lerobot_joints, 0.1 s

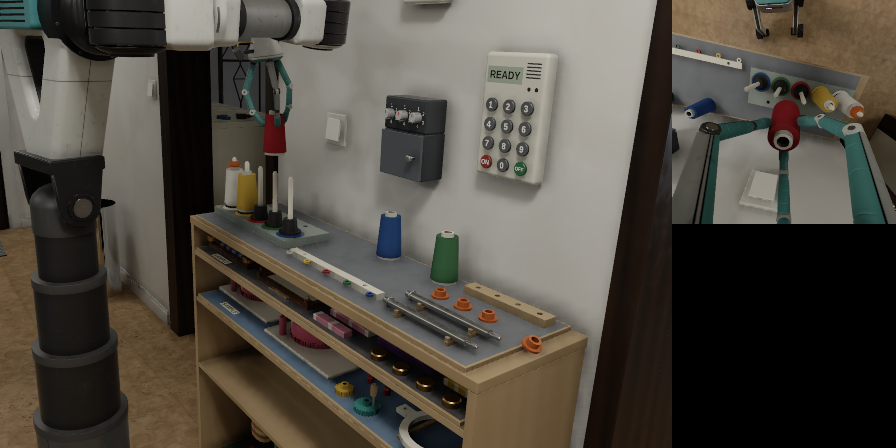R joints 91 5 -82 87 82 -101 21, 595 108 289, 12 -7 -99, 51 86 0, 42, tips 0 -27 199, 25 14 199, -23 13 199. Torso joints 440. Base. Camera -459 -1007 477, 73 63 -28, 66 -75 3
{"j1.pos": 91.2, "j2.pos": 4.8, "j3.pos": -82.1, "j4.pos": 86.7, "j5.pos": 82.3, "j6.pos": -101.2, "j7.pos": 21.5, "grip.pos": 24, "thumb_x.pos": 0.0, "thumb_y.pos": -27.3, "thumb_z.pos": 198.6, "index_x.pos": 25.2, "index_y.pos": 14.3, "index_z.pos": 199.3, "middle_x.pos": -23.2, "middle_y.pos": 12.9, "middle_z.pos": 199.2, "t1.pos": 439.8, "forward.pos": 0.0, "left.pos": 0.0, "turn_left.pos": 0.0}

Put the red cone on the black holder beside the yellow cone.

{"j1.pos": 92.5, "j2.pos": 0.1, "j3.pos": -83.7, "j4.pos": 83.2, "j5.pos": 83.6, "j6.pos": -100.0, "j7.pos": 24.6, "grip.pos": 16, "thumb_x.pos": 0.0, "thumb_y.pos": -13.4, "thumb_z.pos": 194.9, "index_x.pos": 2.5, "index_y.pos": 1.8, "index_z.pos": 192.3, "middle_x.pos": -0.2, "middle_y.pos": 2.9, "middle_z.pos": 192.2, "t1.pos": 440.6, "forward.pos": 0.1, "left.pos": 0.0, "turn_left.pos": 0.0}
